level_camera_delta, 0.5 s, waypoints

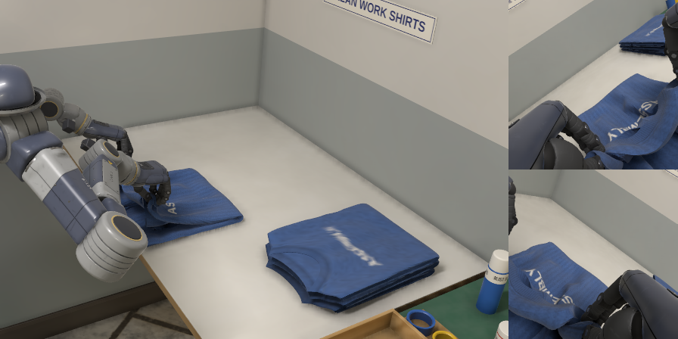R -197 775 1274, 8 96 28, 69 -25 68, 0, tips 15 38 124, 21 53 126, 5 51 127, -12 47 122, -28 49 109. L -298 775 1421, 29 96 -4, -90 26 -34, 0, tips 16 -38 124, 20 -52 126, 7 -52 126, -13 -47 122, -28 -49 109. Base. Camera 1692, 3 47 88, 100 -7 0

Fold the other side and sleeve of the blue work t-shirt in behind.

R500503498500500500500t505537479i498475488m500486492r500500499l500500500 L499502500500500500500t504463480i499523489m498512493r500500500l500499500
